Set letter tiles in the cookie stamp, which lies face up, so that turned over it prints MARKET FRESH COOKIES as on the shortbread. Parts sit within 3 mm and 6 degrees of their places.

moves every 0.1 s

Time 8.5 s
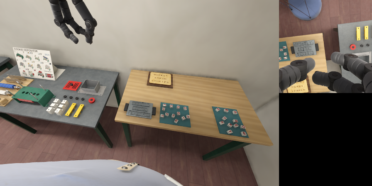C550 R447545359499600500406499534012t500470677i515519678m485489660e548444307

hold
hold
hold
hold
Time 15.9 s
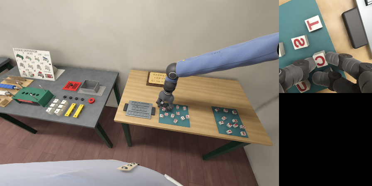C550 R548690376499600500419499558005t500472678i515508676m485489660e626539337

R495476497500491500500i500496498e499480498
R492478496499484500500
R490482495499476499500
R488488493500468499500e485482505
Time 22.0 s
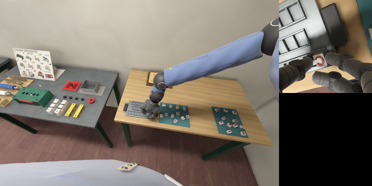C550 R516690358486599503581513443011t500466678i515509673m485489660e614540344

hold
Ri500504502
hold
Rt500498500
R499499499
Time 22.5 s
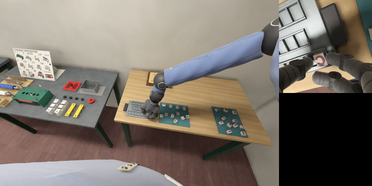C550 R516690358486599503581513443011t500466678i515509674m485489660e614540344

R499492499
R500484499t500501500i500504502
R505477499500501499500t500503499i500505502
R512475498500502499500t500504499
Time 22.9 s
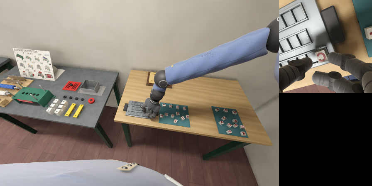C550 R518685357486599503581513442014t500466678i515514676m485489660e616536343

R525477499500504499500i500504502
R537482498499506499500t500503499i500503501
R550488498499508498500i500502501
R557494497499509498500e542490471
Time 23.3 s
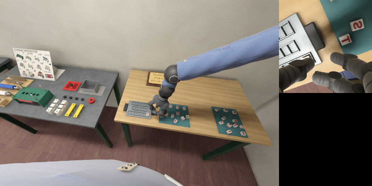C550 R533677357488599503576511436012t500469677i515518677m485489660e629529335

R561498497499509498500e543492468
R561498498499509498500e543494466
R561498497499510498500e543496464
R561499498499510497500e539497465
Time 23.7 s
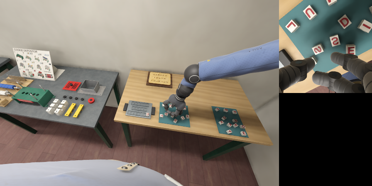C550 R555676356490599504568510427012t500469677i515518678m485489660e646525321

R561499498499509497500e537497464
R561499498499509497500e535497463
R561499497499510498500e533497462
R561499497499510498500e530498463
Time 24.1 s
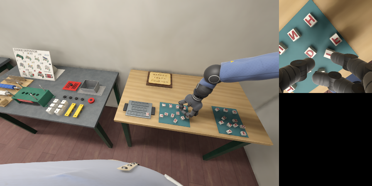C550 R585676355493600503556506417012t500469677i515518678m485489660e661524305

R561498498499510498500e527499464
R561499498499510497500e525500465
R560499498499509497500e529512460
R558498498499509498500e534533454
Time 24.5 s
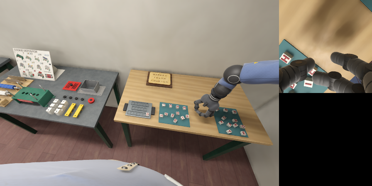C550 R611676355496600503544504410012t500470677i515518678m485489660e672524289

R559499498499509498500e535549450
R561500498499510498500e529545453
R562503497499510498500e518528465
R560504498499509498500
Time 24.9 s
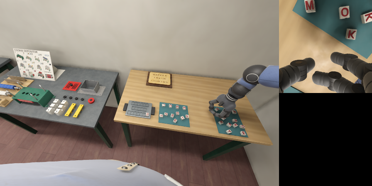C550 R636678354498600501531502405012t500470677i515518678m485489660e684540270

R551509499499508497500
R542512499499507498500
R529514499499505498500
R518513499
